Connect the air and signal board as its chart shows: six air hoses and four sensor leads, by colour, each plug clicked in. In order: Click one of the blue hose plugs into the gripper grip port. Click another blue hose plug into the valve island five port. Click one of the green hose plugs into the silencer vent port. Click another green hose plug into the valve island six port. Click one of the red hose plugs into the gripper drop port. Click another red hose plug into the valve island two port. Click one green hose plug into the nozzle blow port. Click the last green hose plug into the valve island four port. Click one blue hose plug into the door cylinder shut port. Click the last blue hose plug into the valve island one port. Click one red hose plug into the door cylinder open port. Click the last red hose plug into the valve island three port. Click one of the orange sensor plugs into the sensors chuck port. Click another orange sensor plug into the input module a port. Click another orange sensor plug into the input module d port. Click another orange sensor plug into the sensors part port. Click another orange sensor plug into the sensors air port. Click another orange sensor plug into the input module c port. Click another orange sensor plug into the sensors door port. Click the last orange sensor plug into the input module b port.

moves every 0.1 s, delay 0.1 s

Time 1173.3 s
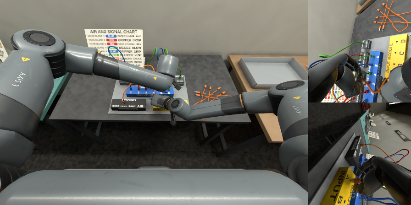C557 R505658355510578561404493525022t517527623i525566625m506566624r486566621e595571299 L504626366454588509450482415000t518462608i524448609m506455563r486457556e431548318 E500557

hold
hold
hold
Rt500502500i500498500m500498500r500496500
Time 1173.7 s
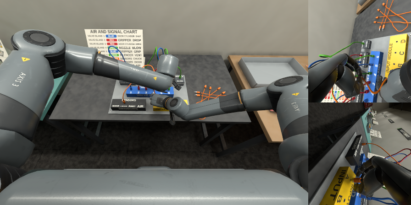C557 R506658355513579560404495526021t517528623i525566625m506565624r486566621e593569301 L504626366454588509450482415000t518462608i524448609m506455563r486457556e431548318 E500557

Rt500504500i500495500m500495500r501494500
Rt500504500
Rt500504500i500495500m500495500r501494499
Rt500504500i500495500m500495500r501494499
Rt500504500i500495500m500495500r501494500
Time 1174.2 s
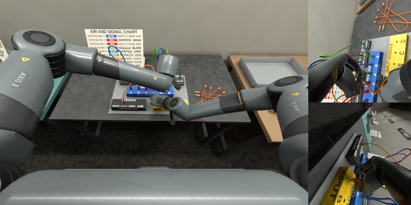C557 R506658355513579560404495526012t517532623i525561625m506560624r486560621e593569301 L504626366454588509450482415000t518462608i524448609m506455563r486457556e431548318 E500557

Rt500499500i500499500m500495500r500495500
Ri500500499m500495500r500496500
Rt500502500i500498499m500497500r500496500
Rt502517495i499490497m500498498
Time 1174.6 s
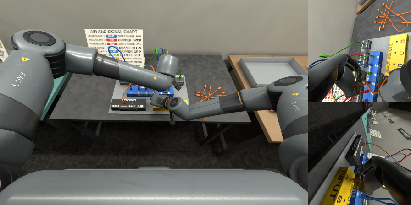C557 R506658355513579560404495526009t516532624i525560625m506555625r487553621e593569301 L504626366454588509450482415000t518462608i524448609m506455563r486457556e431548318 E500557

Rt503528490i499484495m500496497
Rt504528488i499483493m500495496
Ri498481493m500494497
R501500500t504525489i498478491m500493497
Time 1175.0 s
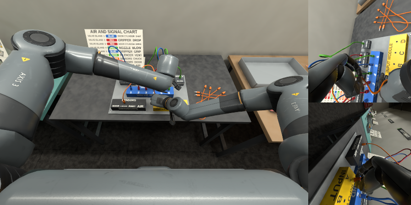C557 R505658355513579560404495526003t516537623i525560625m506554624r487551621e593569301 L504626366454588509450482415000t518462608i524448609m506455563r486457556e431548318 E500557

Rt505528487i498475489m500492496
Rt506530485i498473488m500491496
Rt506532483i498472487m500491495
Rt506533483i498471486r500499500
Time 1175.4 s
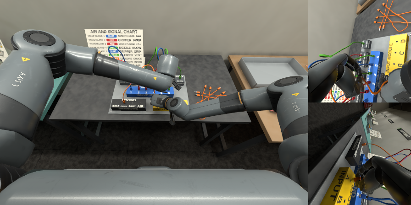C557 R505658354512579560404495526002t516538622i525560626m506553624r487551621e593569301 L504626366454588509450482415000t518462608i524448609m506455563r486457556e432548318 E500557

hold
hold
hold
Rt507533482i498473488m500491495r500499500
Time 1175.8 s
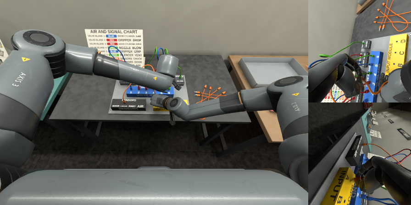C557 R505658354512579560404495526001t515539622i525560626m506552623r487550621e593569301 L504626366454588509450482415000t518462608i524448609m506455563r486457556e432548318 E500557

hold
hold
Rt506530485i498475490m500493496r500501500
Rt504514494i499487495m500501499r499508500
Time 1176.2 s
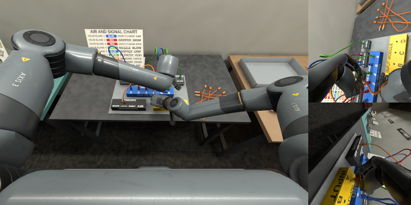C557 R505658354512579560404495526001t515540622i525561626m506552623r487549621e593569301 L504626366454588509450482415000t518462608i524448609m506455563r486457556e432548318 E500557

Rt502495501i500500498m500509501r499516501
Rt502489502i500504499m500512501r499512500
Rt501487502i500504499m500512501r499509500
Rt501489501i500504499r500504499
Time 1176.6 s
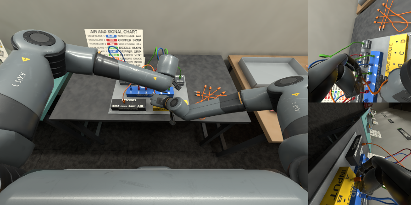C557 R506658355513579560404495527013t517533623i525563625m506562624r486562621e593569301 L504626366454588509450482415000t518462608i524448609m506455563r486457556e431548318 E500557

Rt500496500i500501500m500502500
Rt500500499
Rt500502500m500499500r500501500
hold
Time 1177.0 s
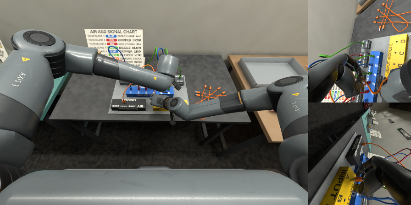C557 R506658355513579560404495527022t517527623i525566625m506566624r486565621e593569301 L504626366454588509450482415000t518462608i524448609m506455563r486457556e431548318 E500557

R500500499
R499500497
R499500496
hold
